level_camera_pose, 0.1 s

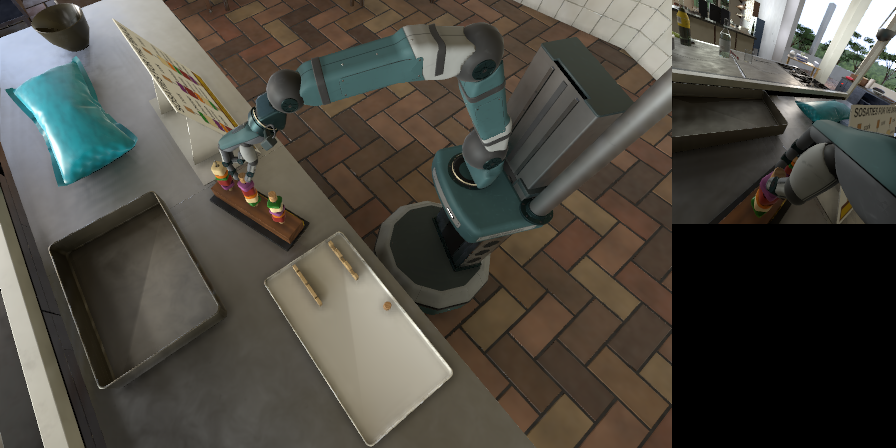R -226 630 436, -8 94 -33, -97 0 24, 5, tips 16 31 124, 16 59 125, 7 44 66. Camera 810, -1 90 44, 100 1 0
R444658359492594467403500524005t500500500i500500500m500500500

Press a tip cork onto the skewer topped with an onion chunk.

R444656359492594467403500523000t500507498i501494498m500501498
